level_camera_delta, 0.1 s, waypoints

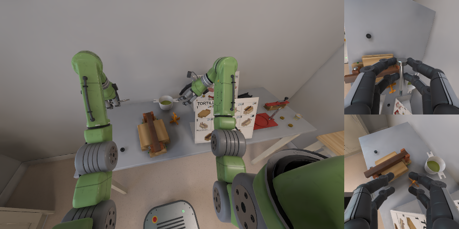R 60 413 503, -63 77 14, 22 0 97, 29, tips 18 -23 146, 18 23 146, -18 23 146, -18 -24 147. L -306 405 459, -12 94 32, -31 -34 89, 18, tips 19 17 146, 18 -17 146, -18 -11 144, -18 11 144. Base. Camera 738, 0 74 67, 100 0 0

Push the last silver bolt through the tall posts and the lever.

R488511501500500499500t500500500i500500500m500500500r500500500 L497516504500499499485t500490496i500515493m500508497r500494498 B500500500
